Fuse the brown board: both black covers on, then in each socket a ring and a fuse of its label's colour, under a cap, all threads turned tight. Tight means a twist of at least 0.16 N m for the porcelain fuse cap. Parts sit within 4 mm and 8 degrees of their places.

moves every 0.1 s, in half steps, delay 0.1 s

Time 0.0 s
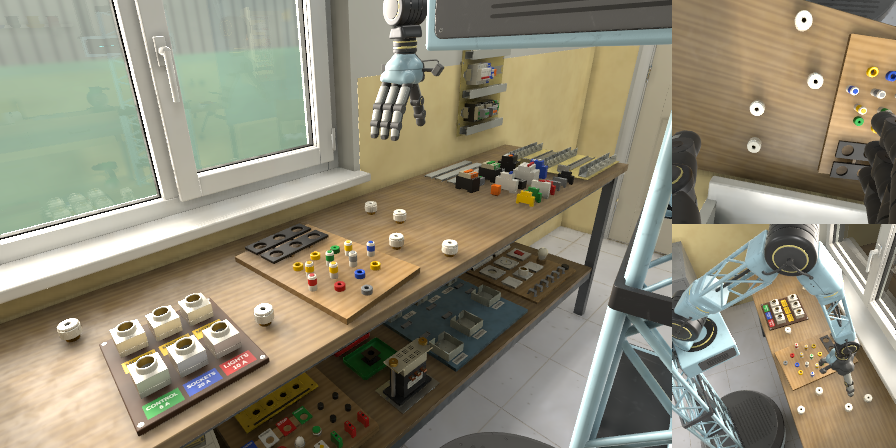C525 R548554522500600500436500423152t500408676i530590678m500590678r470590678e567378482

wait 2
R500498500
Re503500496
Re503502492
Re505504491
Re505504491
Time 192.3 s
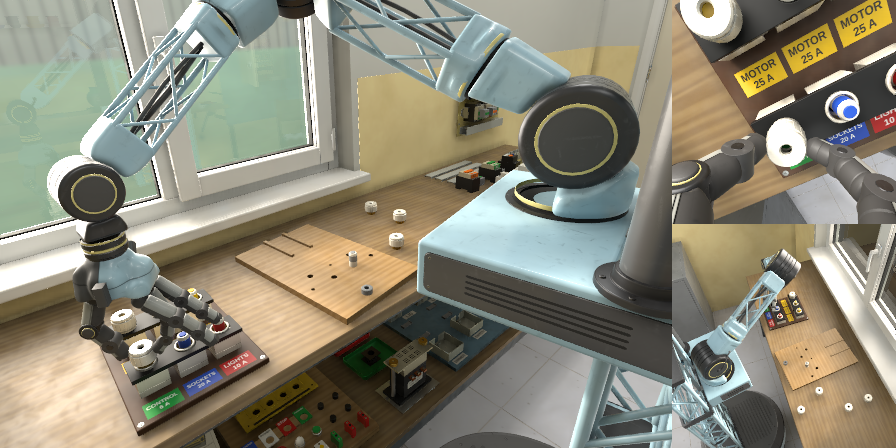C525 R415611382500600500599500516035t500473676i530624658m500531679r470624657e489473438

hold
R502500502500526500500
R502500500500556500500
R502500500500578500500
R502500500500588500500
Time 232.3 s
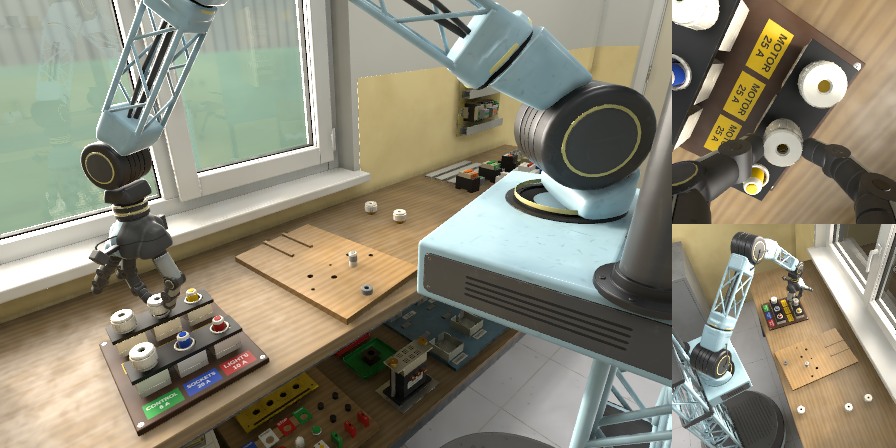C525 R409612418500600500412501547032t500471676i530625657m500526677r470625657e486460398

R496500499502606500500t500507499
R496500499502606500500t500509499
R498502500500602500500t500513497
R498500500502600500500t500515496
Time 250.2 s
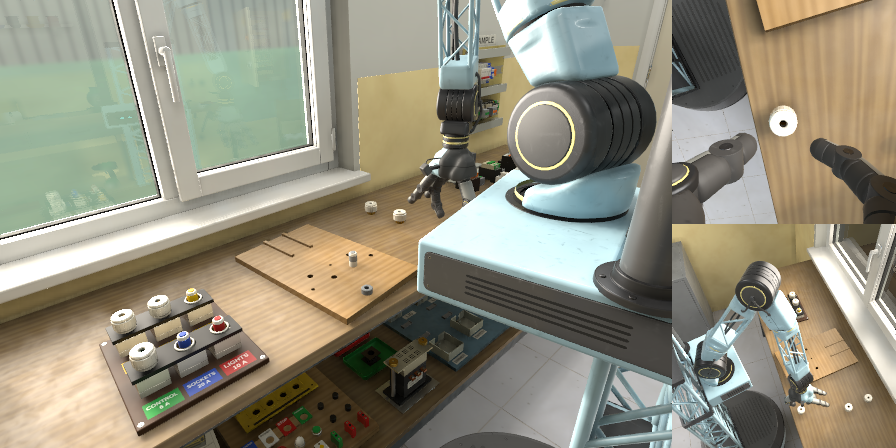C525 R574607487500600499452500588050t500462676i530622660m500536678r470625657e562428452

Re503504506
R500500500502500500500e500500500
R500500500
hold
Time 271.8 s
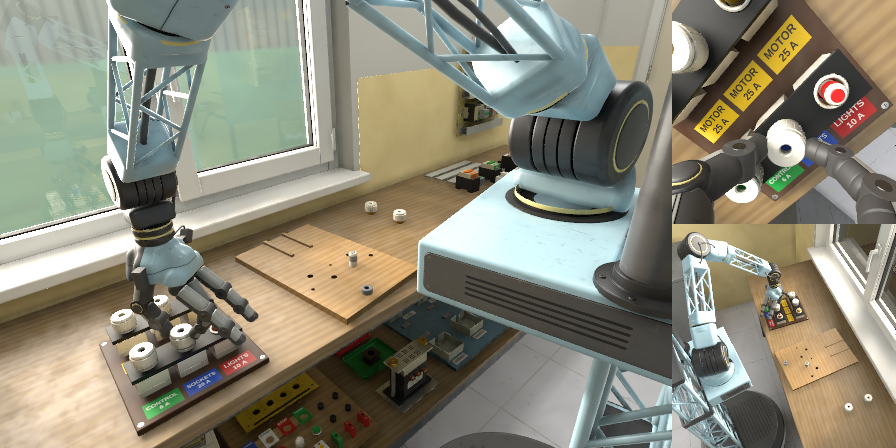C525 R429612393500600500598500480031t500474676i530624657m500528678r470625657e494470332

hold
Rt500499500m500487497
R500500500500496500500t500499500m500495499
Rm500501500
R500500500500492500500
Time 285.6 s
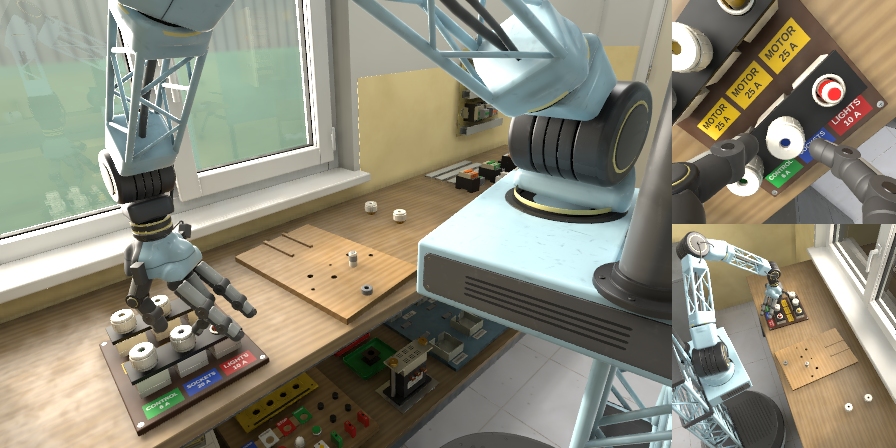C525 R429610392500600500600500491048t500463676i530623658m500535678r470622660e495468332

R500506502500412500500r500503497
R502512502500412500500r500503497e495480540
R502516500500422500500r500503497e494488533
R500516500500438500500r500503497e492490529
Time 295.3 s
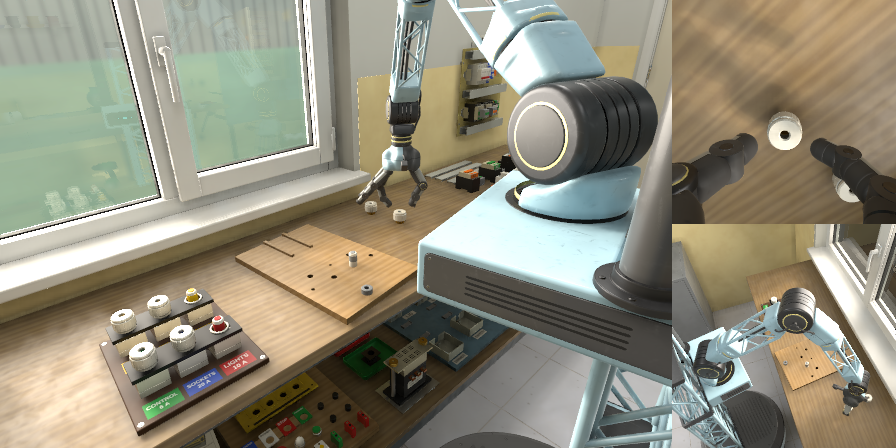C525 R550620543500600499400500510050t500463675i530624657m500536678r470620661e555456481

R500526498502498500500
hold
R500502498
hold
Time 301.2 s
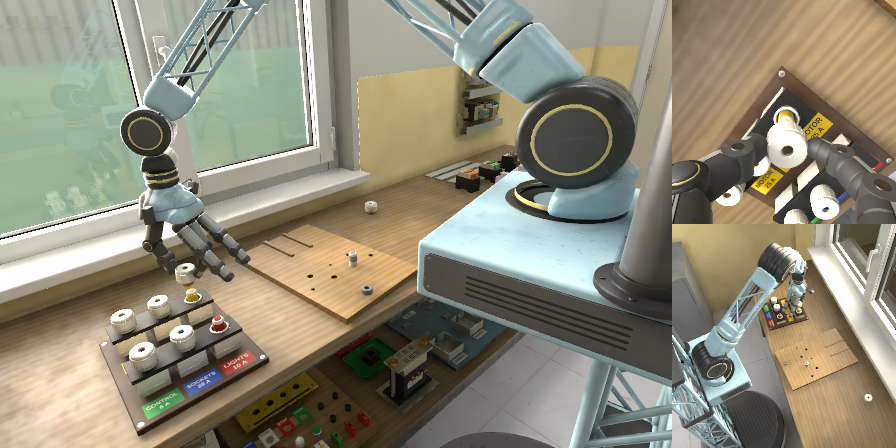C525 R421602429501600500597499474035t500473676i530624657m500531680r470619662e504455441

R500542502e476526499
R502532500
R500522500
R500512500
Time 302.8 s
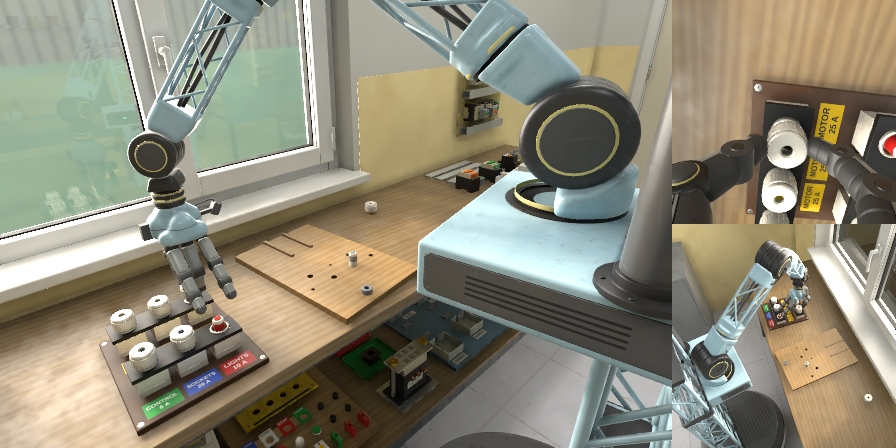C525 R421611430500600499568500427035t500473675i530624657m500531680r470619662e499456434

R500502498500496500500t500499500m500495499
R500502498m500501500r500501500
R500500498502496500500
R500496498500476500500t500501499m500502500
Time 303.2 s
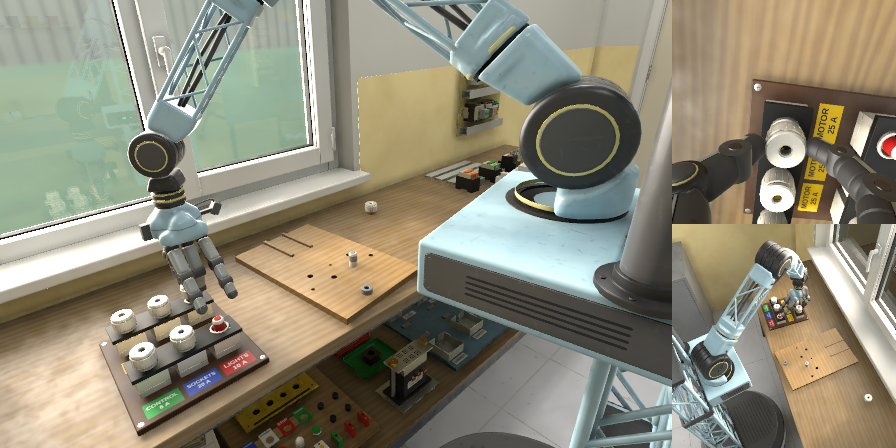C525 R422611429500600499569500428038t500470676i530624657m500531680r470617664e499456434

R500492498500452500500t500500499r500501500
R500494502500440500500t500498500m500503500r500498502
R500496500500438502500t500493500m500504499r500502499
R500502500500438502500m500502499r500504497
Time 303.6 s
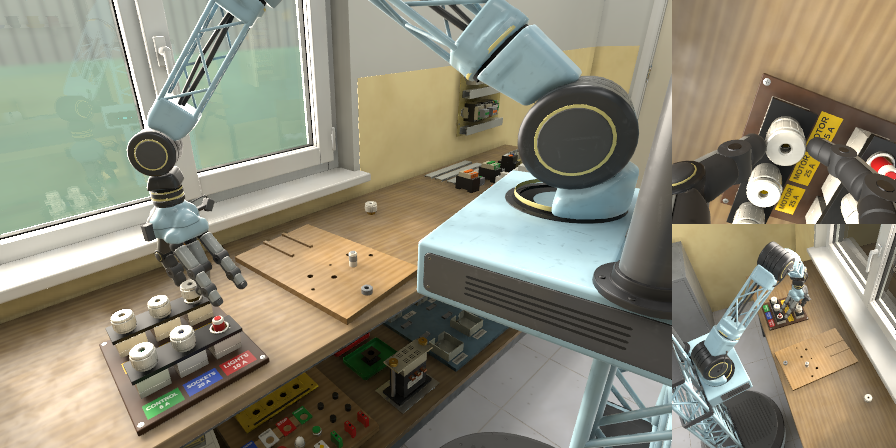C525 R422610429500600500587500451040t500470675i530624657m500533680r470619662e500457437

R500504500500442500500r500506495e505512525
R500504500500464500500m500499499
Rr500503497
hold
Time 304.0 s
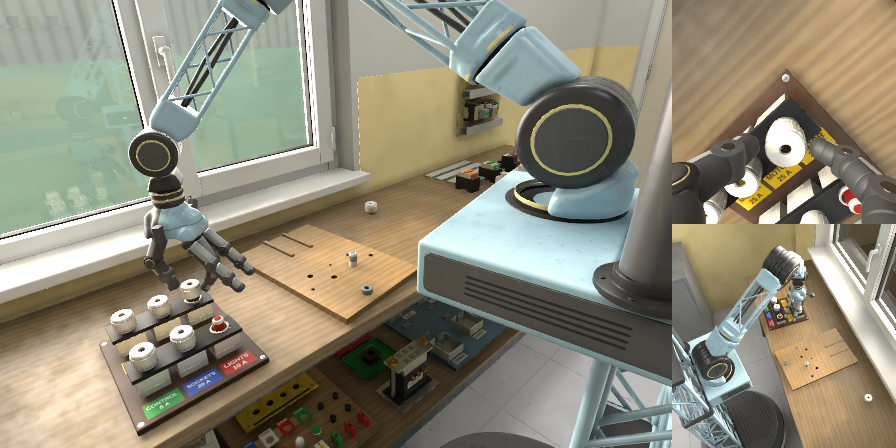C525 R421611429500600500599500488048t500464676i530624657m500535679r470623659e501459443

Rr500502498
Rt500510500m500490500
Rm500484496
Rm500484495
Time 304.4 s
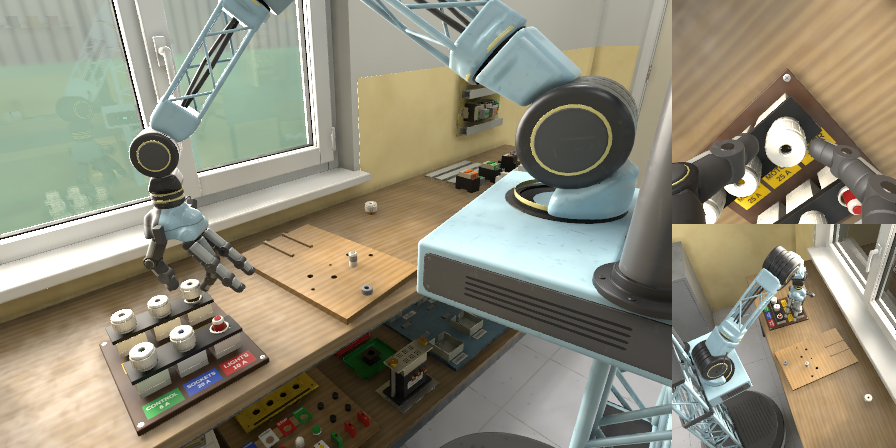C525 R421611429500600500599500488045t500465676i530624657m500533678r470622660e502459443

Rm500484495
Rt500506500m500484495
Rt500509500
Rt500511499
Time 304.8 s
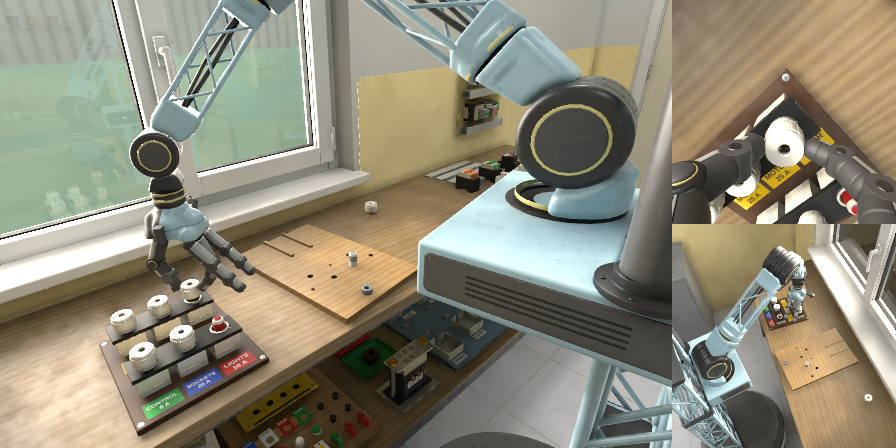C525 R422611429500600500599500488034t500471676i530624657m500528677r470622659e502459443

Rt500513498
Rt500514496
Rt500514495
hold
hold
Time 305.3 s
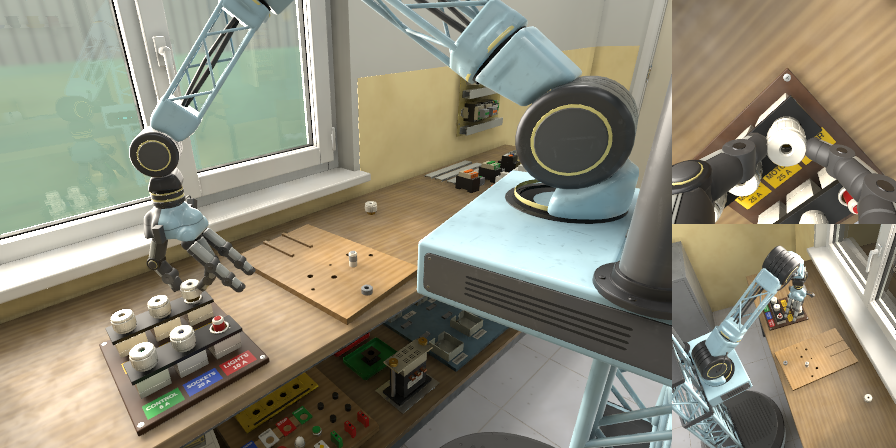C525 R421610429500600500599500488033t500473677i530624657m500530678r470622659e502459443

R502502500500526498500
R502502500500556498500
R500502498500580500500
R500502498500594500500
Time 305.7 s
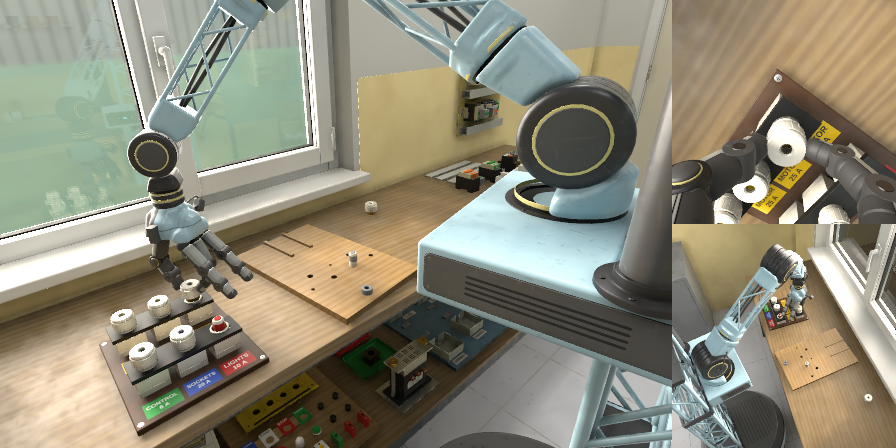C525 R421611429500600500593500462033t500474676i530624657m500530678r470622659e501458440

R500502498500602500500e485484444
R501502496500604498500
R501502496500606498500
R499502496500606500500
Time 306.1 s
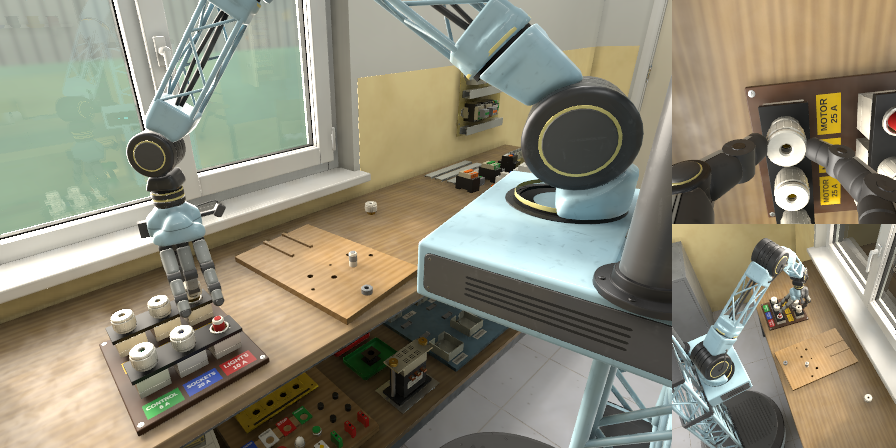C525 R421611429500600500542500409032t500473676i530624657m500529677r470622659e498455430

R499502496502608500500
R497502496502610498500
R497502496500610498500
R497502496500610500500t500500499r500502498e484498441
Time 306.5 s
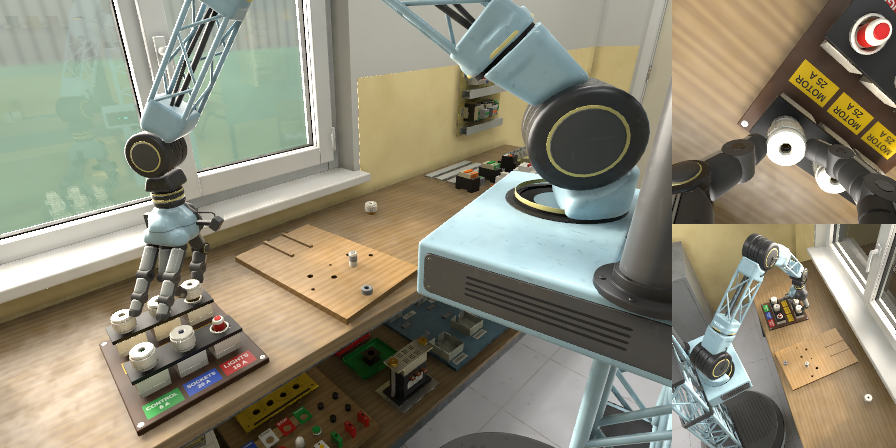C525 R422611429501600500455500411032t500473676i530624657m500528677r470623659e494453416

R496502497500612500500t500501499
R494502497502612500500t500502498
R498502500502610500500t500507497
R498502500500606500500t500512496
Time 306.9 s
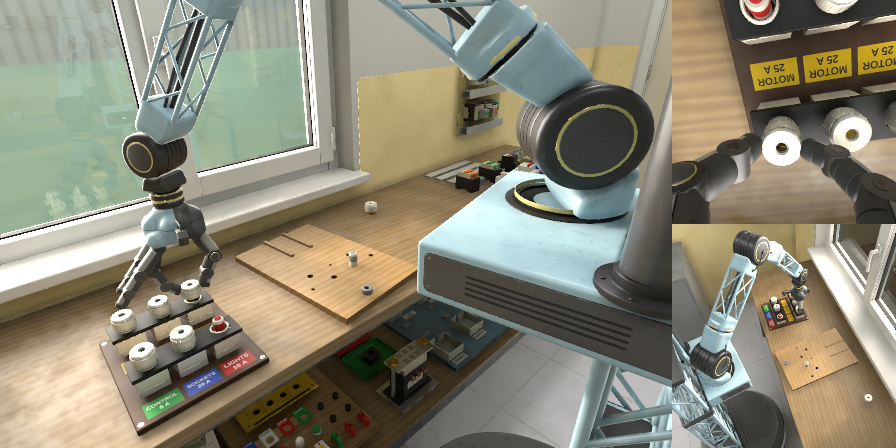C525 R421611429501600500407500463033t500468676i530624657m500524676r470622660e492453407

R498502500500604500500t500517496m500488496e485508444
R498502500502604500500
R498500498502606500500
R498500500500606500500t500507500r500502499
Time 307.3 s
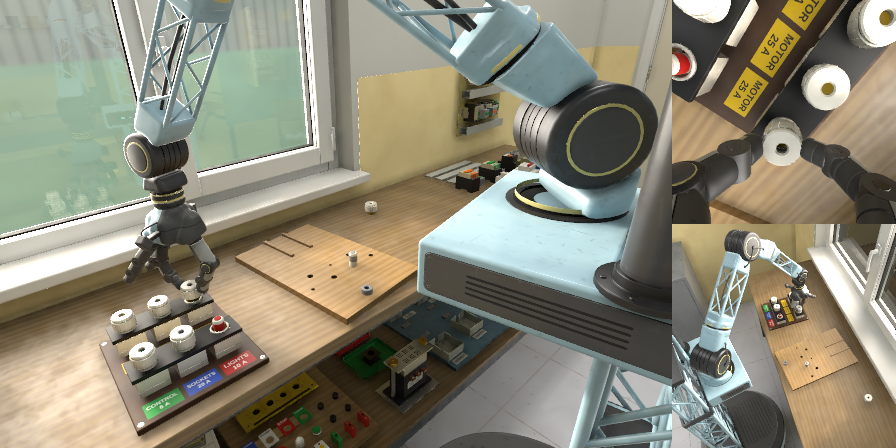C525 R422611429501600500408501539032t500470676i530624657m500525676r470622660e489455395

R496502499500604500500t500510499
R496502499502602500500t500513498
R496502499502600500500t500517496e488520442
R496502499502600500500t500520494
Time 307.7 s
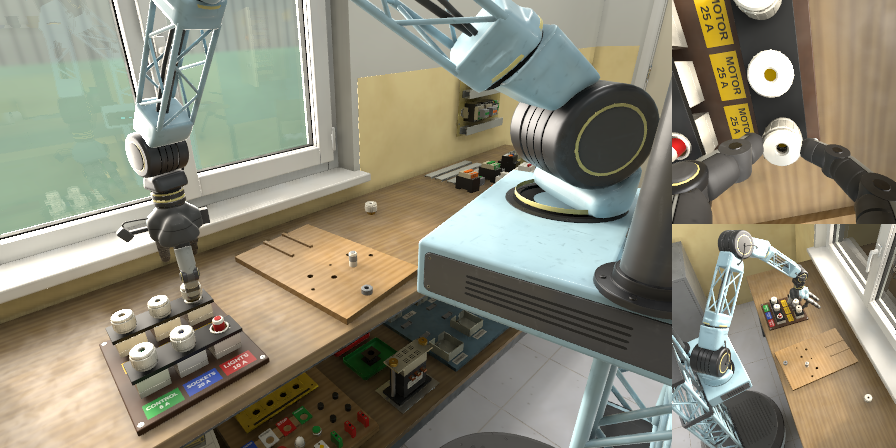C525 R422611429501600499461501592032t500470677i530624657m500525676r470623659e487458385

R496502499502600500500t500522492
R496502501502598500500
R496502503502598500500
R497502506502596500500e489530450
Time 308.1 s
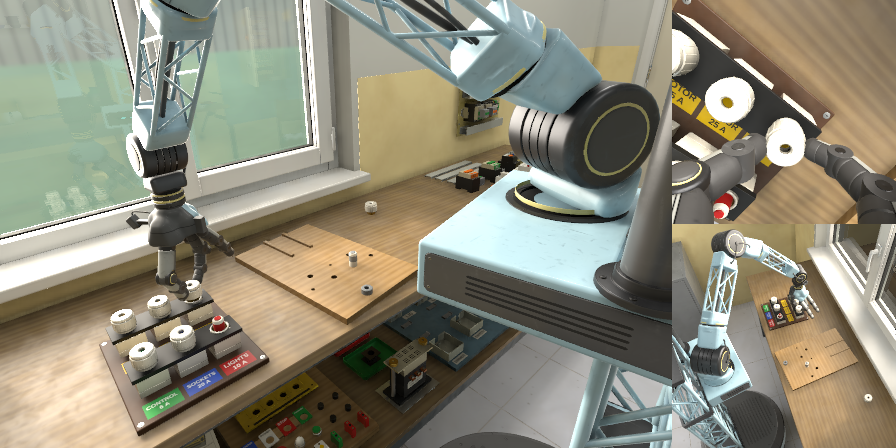C525 R422611428501600499533500594031t500473676i530624657m500527677r470623658e484462374

R497502506502596500500t500500499
R499502504502596500500
R499502504502594500500e490534452
R498502500500592500500t500503499e489542446
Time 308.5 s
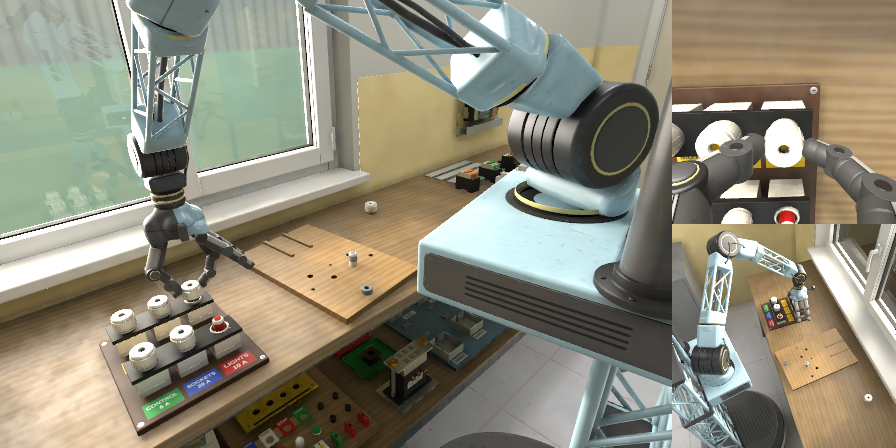C525 R422611429500600500587500549032t500471676i530624657m500526677r470623658e482468364

R496500499500590500500t500506499
R496502499500588500500t500509499
R496502499502582500500e495532465
R498500498502568500500e493538459
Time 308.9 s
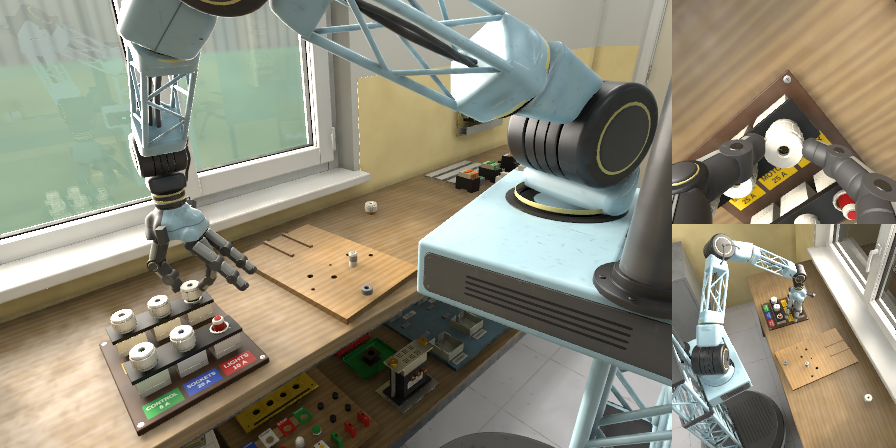C525 R422611429501600500599499485031t500472676i530624657m500526677r470623658e480476355

R498502498500546500500t500502499
R498502500500522502500t500503498e498514488
Rt500504497
R496500497500500500500t500506497
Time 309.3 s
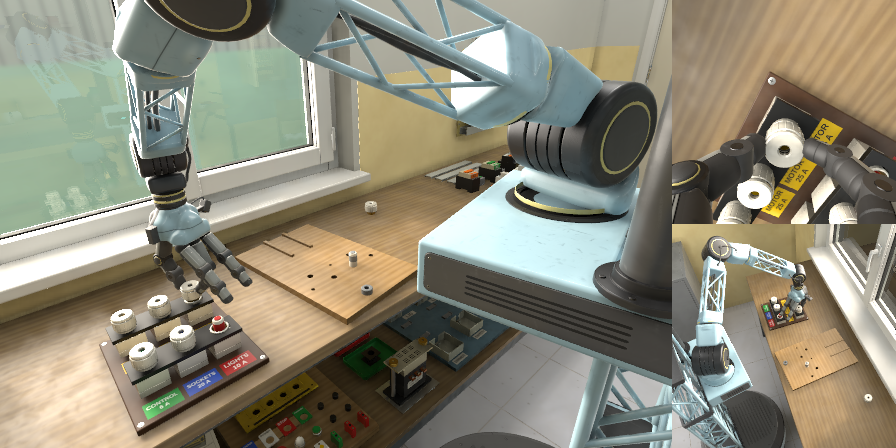C525 R422611429500600500591500458032t500472676i530624657m500527677r470623658e479481350

Rt500508497
Rt500509498
Rt500505499m500492498
R498500500500496500500t500501500m500499500
Rt500499500m500501500
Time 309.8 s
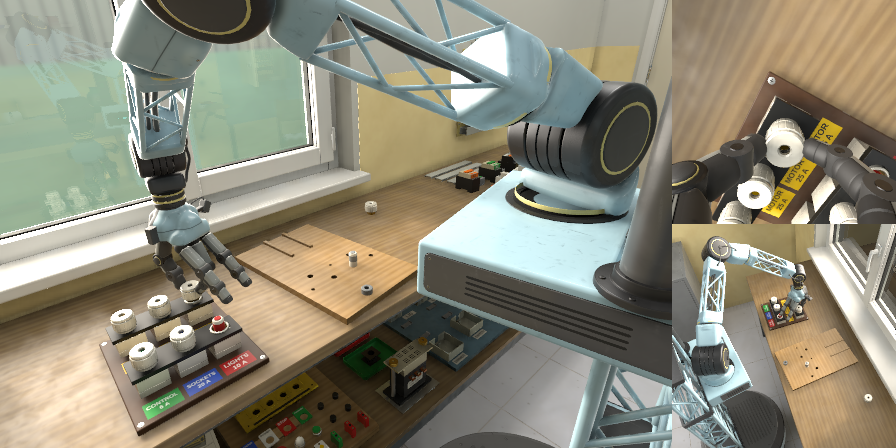C525 R422611429500600500591500458031t500472675i530624657m500527677r470623658e479481349

R498500498t500498500
R498498498500488502500t500498500
R500494500500462502500t500498500m500500499
R502492502500438500500t500495500m500503500e506476519
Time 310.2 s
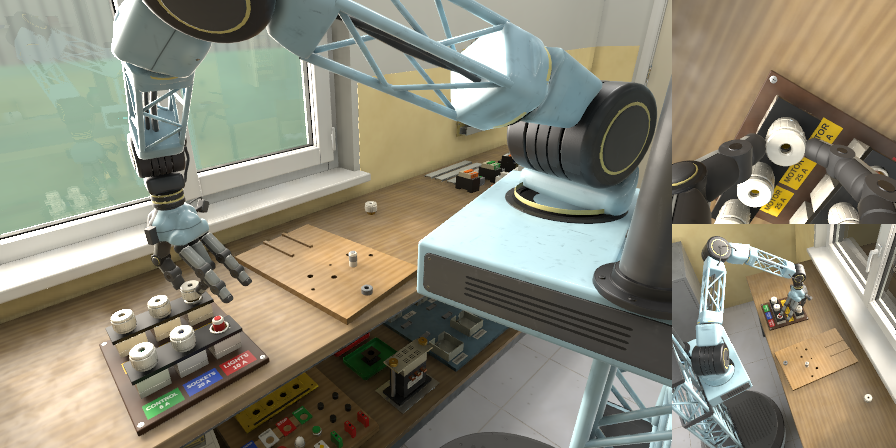C525 R422611428500600500592500462035t500471676i530624657m500529677r470623658e480481350

R502492502500424500500m500503500e505474523
R500492500500416500500m500503500e506470527
R500494502500412500500t500497500e509462540
R500496502500410500500m500501501r500501499e514450560
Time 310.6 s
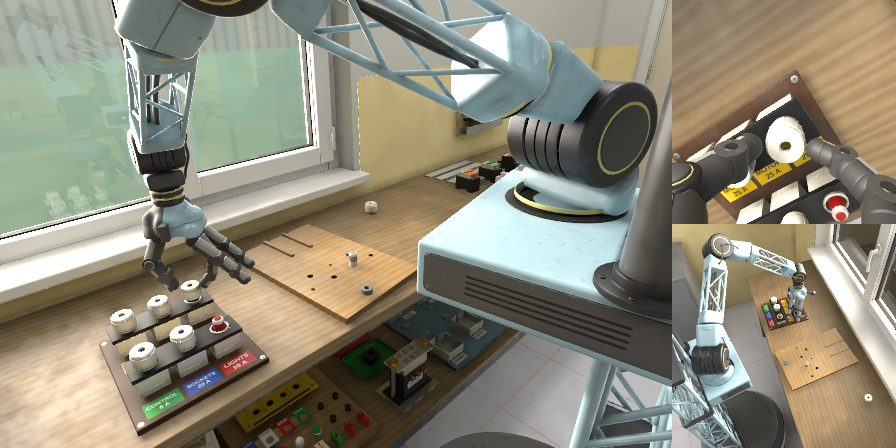C525 R422610429500600500599500514042t500467676i530624657m500532677r470623658e481475354

R500498502500408500500t500498500
R500498502500406500500
R500500500500404500500r500501499
R500500500498404500500m500501500
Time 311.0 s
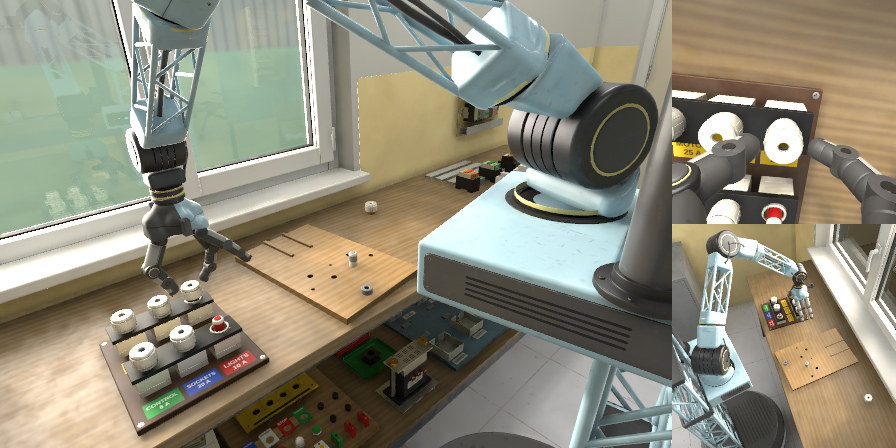C525 R422609429500600500567500574046t500464676i530624657m500533678r470624658e484466366

R500500500498406500500
R500498500500404500500e509478542
R500500500500402500500
R500500500500402500500
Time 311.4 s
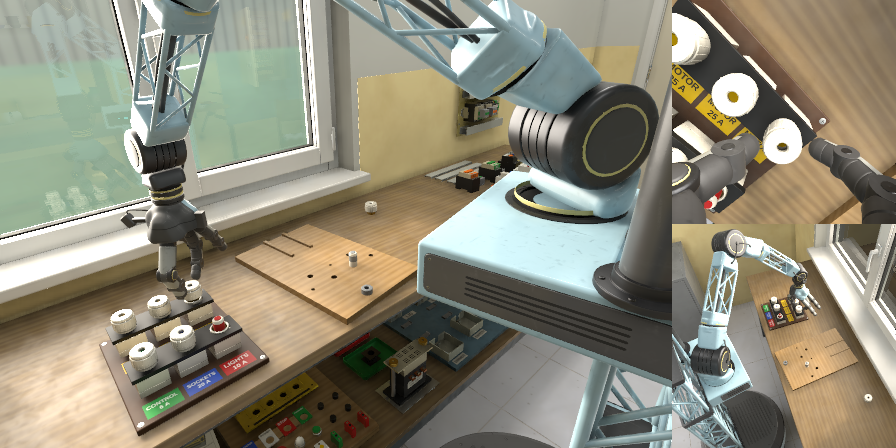C525 R421609429500600500492500600047t500464676i530624657m500534678r470624657e486459378

R500500500498402500500
R500498500498400502500e511482550
R500498500498398502500
R500500500500396500500
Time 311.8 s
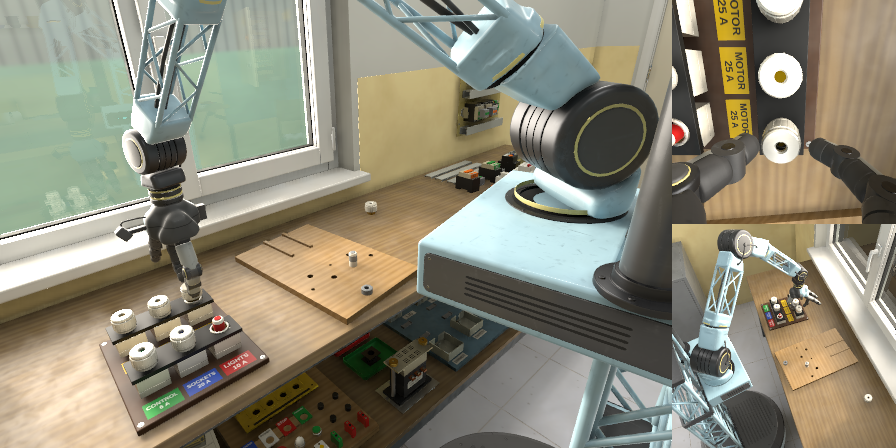C525 R421609429500600500427500568047t500464676i530624657m500534678r470624657e489455389

R500500500500396500500
R500500498500396500500
R500500500498396500500
R500500500498396500500
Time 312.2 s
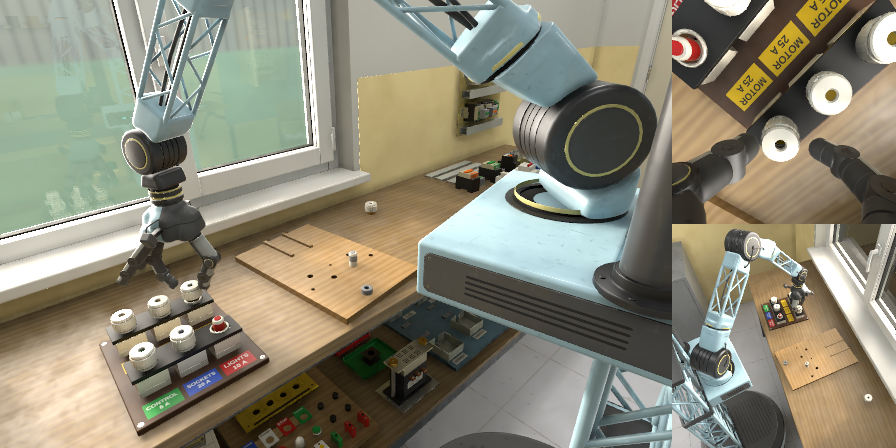C525 R421609429500600500400500506047t500464676i530624657m500534678r470624657e491453397

R502498500498394500500e513494550
R502498498500392502500
R500500498500390502500
R500500502498392500500
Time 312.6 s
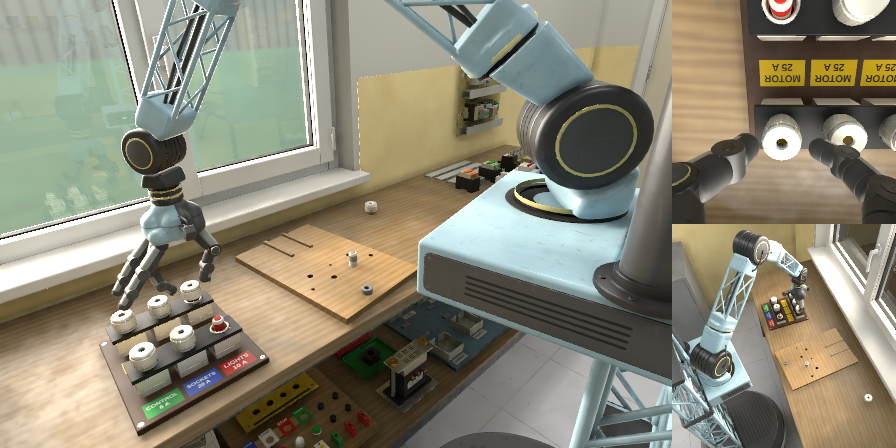C525 R421609429500600500426500433047t500464676i530624657m500534678r470624657e493452409

R502500502498394500500
R502500500500396500500e512504548
R502500498500396502500
R500500500498396502500
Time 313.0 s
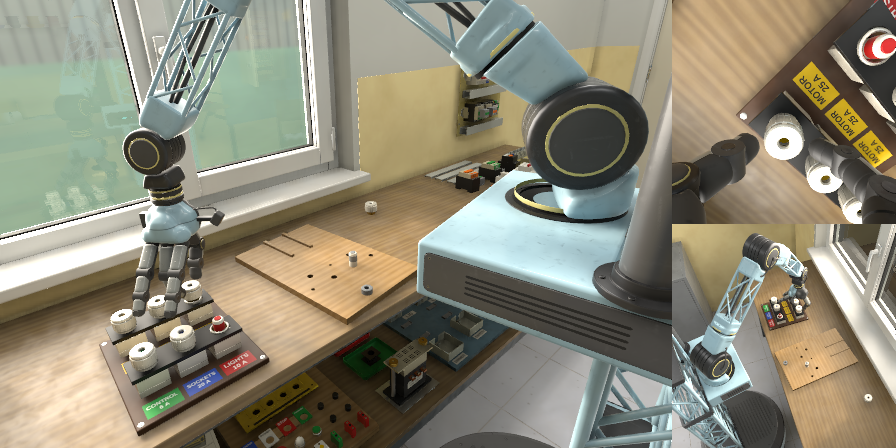C525 R421609429500600500497500400047t500464676i530624657m500534678r470624657e496453420

R502500502498396500500e513510550
R502500502500396500500
R500504498500396500500
R500508502498398500500
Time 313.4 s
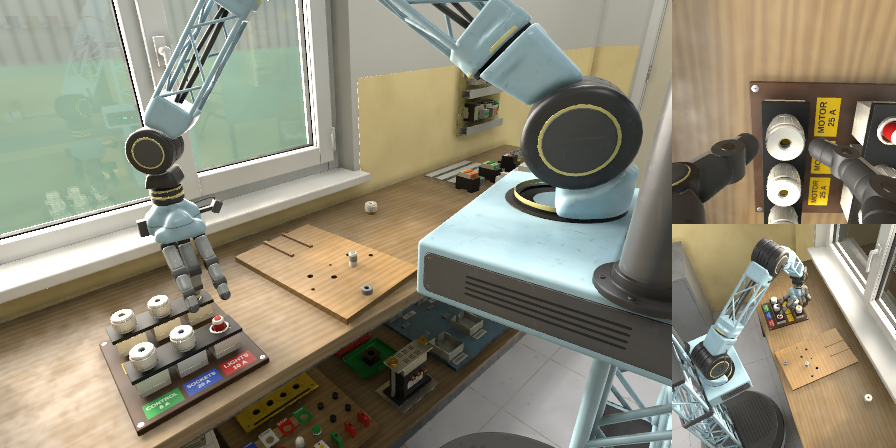C525 R421609429500600500568500427047t500464676i530624657m500534678r470624657e499455431

R500510502498414502500
R500510500500436502500
R500506498500462500500
hold
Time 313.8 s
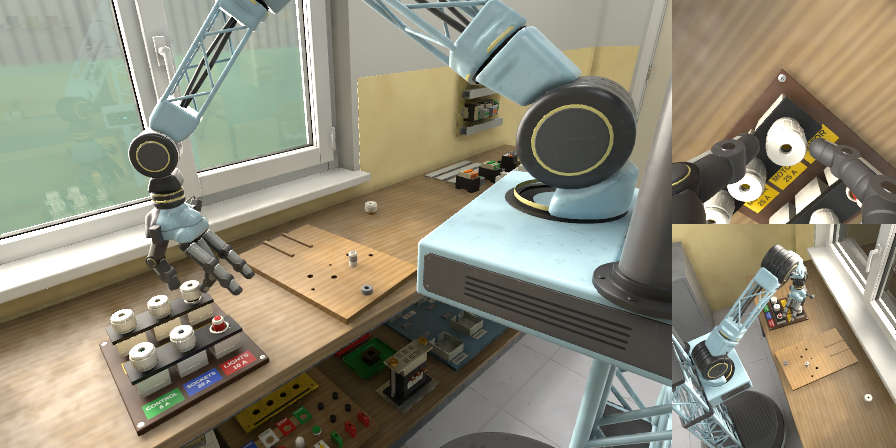C525 R421611429500600500598500482047t500464676i530624657m500534678r470624657e501459441

hold
hold
Rt500505500m500494500
Rt500509500m500489500
